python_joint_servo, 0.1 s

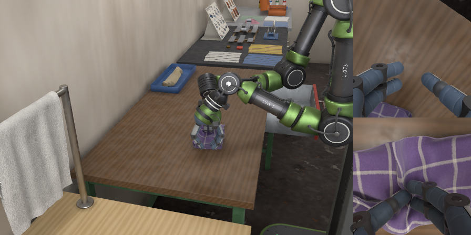R joints -31 14 81 -37 -110 -73, 493 -44 877, 0 2 -100, -9 100 2, 0, tips 0 -11 145, 12 3 147, -12 3 147. L joints -5 -11 124 -19 -77 -152, 442 225 963, 0 0 -100, 91 42 0, 22, tips 0 20 145, 12 -19 146, -12 -19 147. Torso joints 723. Base. Camera 224 1233 1585, 28 -85 -45, -95 -30 -3
right.servo_j([-0.539, 0.247, 1.411, -0.646, -1.914, -1.270])
right.gripper.move(0.000)
right.move_thumb(0.000, -0.011, 0.145)
right.move_index(0.012, 0.003, 0.147)
right.move_middle(-0.012, 0.003, 0.147)
left.servo_j([-0.087, -0.192, 2.159, -0.333, -1.347, -2.647])
left.gripper.move(0.022)
left.move_thumb(0.000, 0.020, 0.145)
left.move_index(0.012, -0.019, 0.146)
left.move_middle(-0.012, -0.019, 0.147)
torso.move(0.723)
base.move(0.000, 0.000, 0.000)

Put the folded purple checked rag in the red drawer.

right.servo_j([-0.539, 0.220, 1.553, -0.674, -1.919, -1.435])
right.move_thumb(0.000, 0.000, 0.141)
right.move_index(0.012, -0.005, 0.144)
right.move_middle(-0.012, -0.004, 0.144)
left.move_index(0.012, -0.019, 0.147)
left.move_middle(-0.012, -0.020, 0.147)
